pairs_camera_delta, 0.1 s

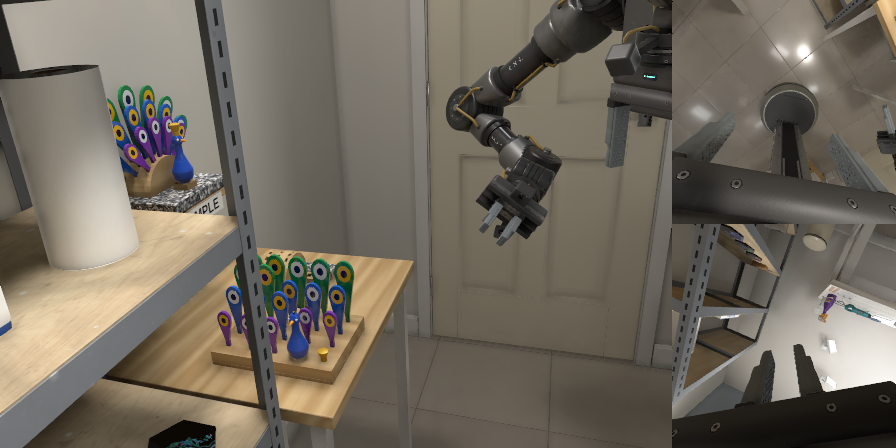R 262 12 957, -51 45 -73, 77 62 -16, 24. L 364 -63 663, 8 92 38, -32 -34 89, 110. Base. Camera 663, -8 -92 -38

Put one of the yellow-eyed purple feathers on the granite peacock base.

R: position x=-1 y=+1 z=+0 rotation rx=+0.0 ry=+0.0 rz=-0.1 | L: position x=-2 y=+0 z=+0 rotation rx=+0.0 ry=+0.1 rz=-0.1 | base forward=+57 left=-2 turn_left=-3.6
